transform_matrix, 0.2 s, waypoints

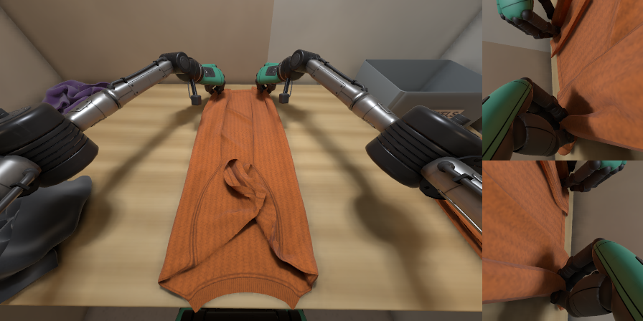R 834 -100 19, 57 -14 -81, 37 92 11, 1, tips 14 38 125, 21 55 126, 4 53 128, -12 47 121, -28 49 109. L 823 104 18, 57 14 -81, -37 92 -10, 0, tips 14 -39 125, 20 -55 126, 2 -52 127, -12 -47 121, -28 -49 110. Base. Head 0 34. Camera 211 0 348, 62 0 -78, 0 -100 0
right matrix: -0.729 0.374 0.573 0.834 0.364 0.921 -0.138 -0.100 -0.579 0.108 -0.808 0.019; gripper: 0.001; thumb: 0.014 0.038 0.125; index: 0.021 0.055 0.126; middle: 0.004 0.053 0.128; ring: -0.012 0.047 0.121; little: -0.028 0.049 0.109
left matrix: -0.731 -0.374 0.571 0.823 -0.361 0.922 0.143 0.104 -0.580 -0.101 -0.808 0.018; gripper: 0.000; thumb: 0.014 -0.039 0.125; index: 0.020 -0.055 0.126; middle: 0.002 -0.052 0.127; ring: -0.012 -0.047 0.121; little: -0.028 -0.049 0.110
base: 0.000 0.000 0.000
head: 0.000 0.602

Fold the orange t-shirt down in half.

right matrix: -0.733 0.376 0.567 0.834 0.363 0.921 -0.142 -0.100 -0.575 0.102 -0.811 0.014; gripper: 0.000; thumb: 0.021 0.085 0.098; index: 0.020 0.030 0.113; middle: 0.005 0.036 0.118; ring: -0.012 0.048 0.122; little: -0.027 0.050 0.109
left matrix: -0.732 -0.379 0.567 0.824 -0.362 0.920 0.148 0.106 -0.578 -0.096 -0.811 0.015; thumb: 0.021 -0.085 0.097; index: 0.020 -0.030 0.113; middle: 0.005 -0.037 0.118; little: -0.028 -0.050 0.110
head: 0.003 0.601
